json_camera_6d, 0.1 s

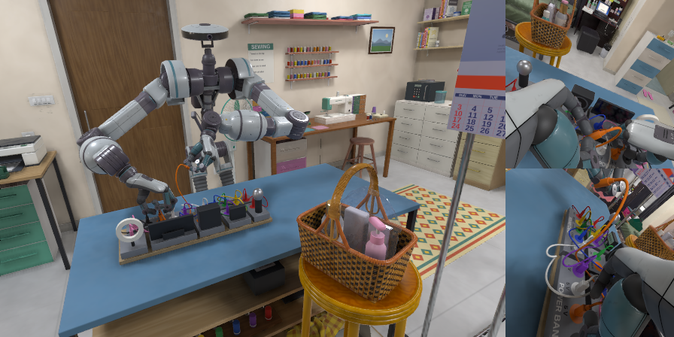R -340 168 1033, 11 97 23, 99 -12 3, 10, tips 24 37 133, 26 81 135, 8 55 92. L -248 7 1106, -62 75 -22, -70 -42 58, 0, tips 24 -45 134, 28 -69 136, 9 -56 78. Base. Camera 576, -4 -94 -35
{"right": {"position": [-0.340, 0.168, 1.033], "rotation": [-0.059, -0.221, 0.973, 0.993, -0.117, 0.034], "gripper": 0.010, "thumb": [0.024, 0.037, 0.133], "index": [0.026, 0.081, 0.135], "middle": [0.008, 0.055, 0.092]}, "left": {"position": [-0.248, 0.007, 1.106], "rotation": [-0.344, -0.509, -0.789, -0.704, -0.416, 0.576], "gripper": 0.000, "thumb": [0.024, -0.045, 0.134], "index": [0.028, -0.069, 0.136], "middle": [0.009, -0.056, 0.078]}, "base": [0.000, 0.000, 0.000]}

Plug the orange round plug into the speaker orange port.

{"right": {"position": [-0.340, 0.150, 1.027], "rotation": [-0.059, -0.221, 0.974, 0.993, -0.116, 0.033], "gripper": 0.011, "thumb": [0.024, 0.037, 0.134], "index": [0.026, 0.081, 0.136], "middle": [0.008, 0.055, 0.093]}, "left": {"position": [-0.248, 0.007, 1.106], "rotation": [-0.344, -0.509, -0.789, -0.704, -0.416, 0.576], "gripper": 0.000, "thumb": [0.024, -0.050, 0.132], "index": [0.029, -0.062, 0.131], "middle": [0.009, -0.056, 0.078]}, "base": [0.000, 0.000, 0.000]}
